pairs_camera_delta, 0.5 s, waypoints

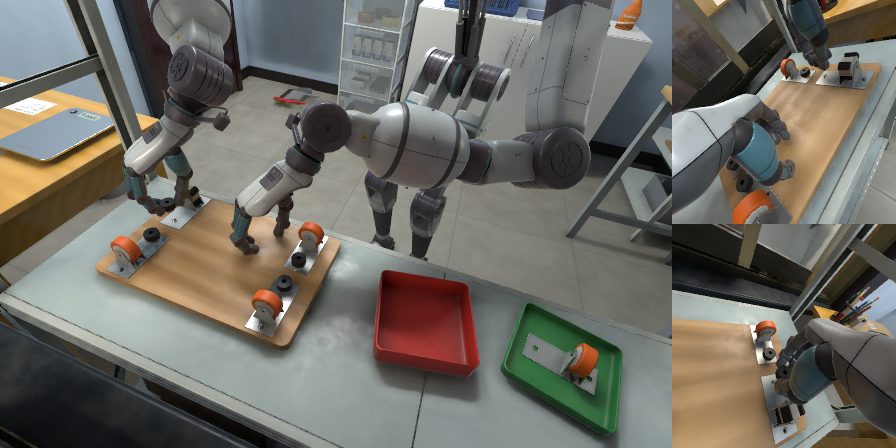R -337 -45 694, -6 73 68, -86 31 -41, 17, tips 22 40 152, 34 78 154, 9 76 153. L -141 23 696, -8 72 69, 79 -38 49, 40, tips 21 -30 152, 33 -89 154, 9 -92 154. Base. Camera 1253, 7 -72 -69

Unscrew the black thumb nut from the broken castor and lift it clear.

R: position x=+0 y=-9 z=-8 rotation rx=+0.2 ry=+0.1 rz=-0.1 grip=-15 thumb thumb_x=+1 thumb_y=+19 thumb_z=-7 index index_x=-1 index_y=-9 index_z=-3 middle middle_x=-1 middle_y=-10 middle_z=-4 | L: position x=+1 y=+8 z=+8 rotation rx=-0.2 ry=+0.3 rz=-0.4 grip=+7 thumb thumb_x=+0 thumb_y=+6 thumb_z=+1 index index_x=+0 index_y=-3 index_z=+1 middle middle_x=+0 middle_y=+0 middle_z=+0 | base forward=+0 left=+0 turn_left=+0.0
